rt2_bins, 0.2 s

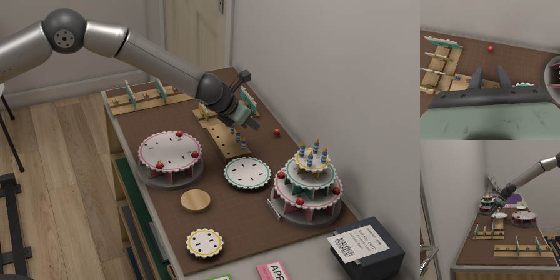R 836 -101 101, 65 16 -74, 27 -96 3, 33. Base. Camera 268 -1200 1004, 30 73 -62, 93 -37 1

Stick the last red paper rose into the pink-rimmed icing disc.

0 166 136 118 134 122 95 179 128 128 128
